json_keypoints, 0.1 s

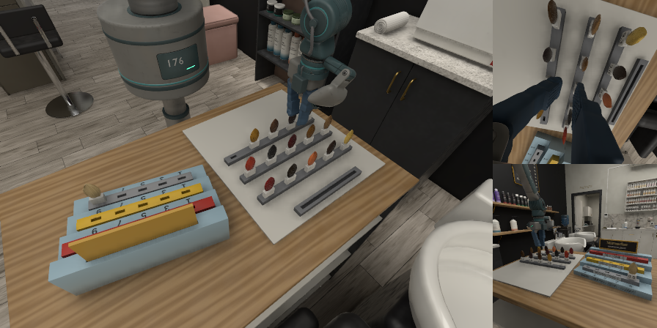R 620 126 123, 0 -1 -100, 100 -7 0, 23. Base. Camera 954 -311 551, -52 40 -76, 59 80 2
{"arm": {"points": [620.0, 127.2, 243.5, 598.4, 127.9, 123.5, 641.3, 125.0, 123.4]}, "base": [0.0, 0.0, 0.000]}

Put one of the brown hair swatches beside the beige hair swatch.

{"arm": {"points": [632.5, 181.0, 238.0, 610.7, 181.1, 118.1, 653.6, 179.2, 118.0]}}
